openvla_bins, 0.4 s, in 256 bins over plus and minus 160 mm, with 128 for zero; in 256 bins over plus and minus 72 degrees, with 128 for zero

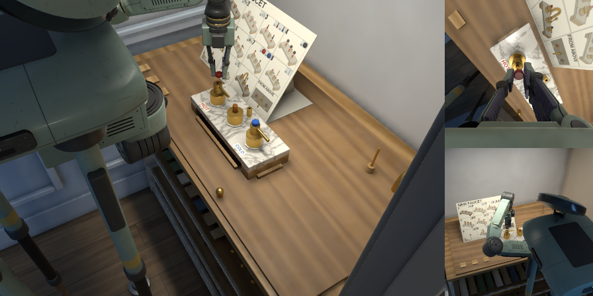R -10 -223 1095, 0 68 73, 100 0 0, 18. Base. Camera 838, 0 -68 -73

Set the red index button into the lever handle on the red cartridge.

126 130 132 128 128 128 1 128 128 128
